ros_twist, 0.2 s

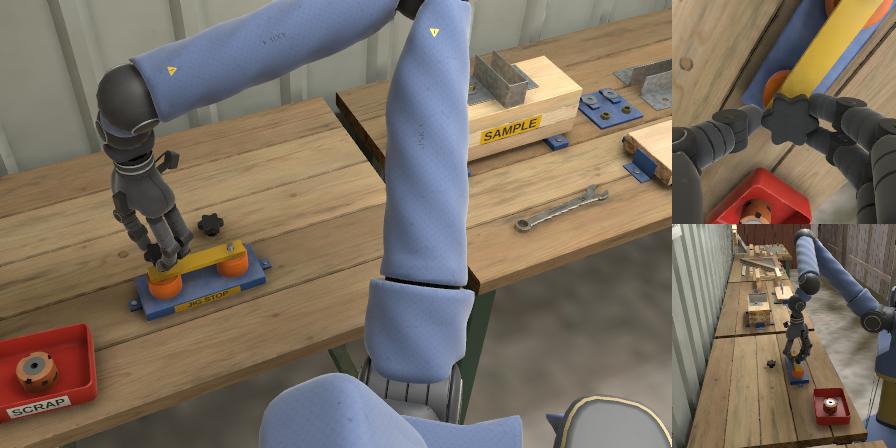R 529 -486 122, 0 0 -100, -92 40 0, 35, tips 0 -29 176, 15 28 178, -15 29 178. Base. Camera 63 290 1035, 14 -69 -71, -98 -20 0

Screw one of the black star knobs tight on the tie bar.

twist: {linear: {x: 0.004, y: -0.001, z: -0.028}, angular: {x: 0.00, y: 0.00, z: 0.00}}
gripper: {position: 0.020}
thumb: {thumb_x: 0.000, thumb_y: 0.000, thumb_z: 0.000}
index: {index_x: 0.000, index_y: 0.000, index_z: 0.000}
middle: {middle_x: 0.000, middle_y: 0.000, middle_z: 0.000}
cmd_vel: {linear: {x: 0.000, y: 0.000}, angular: {z: 0.00}}
